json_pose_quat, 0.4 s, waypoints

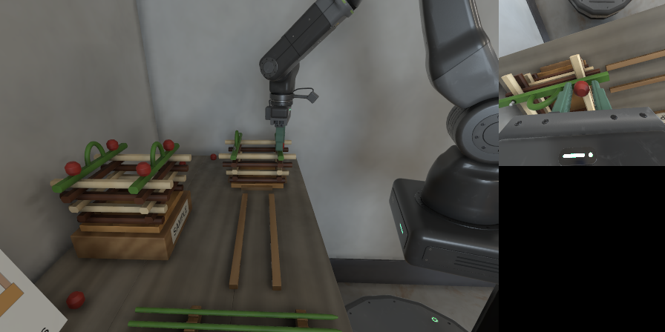R 493 -124 146, 0 0 -100, -11 99 0, 33. Base. Camera 331 597 397, 31 -86 -40, -94 -34 -1
{"arm": {"position": [0.493, -0.124, 0.146], "rotation": [0.001, 0.053, -0.999, -0.001], "gripper": 0.033}, "base": [0.000, 0.000, 0.000]}

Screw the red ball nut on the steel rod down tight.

{"arm": {"position": [0.493, -0.124, 0.148], "rotation": [-0.001, 0.283, -0.959, 0.001], "gripper": 0.032}}
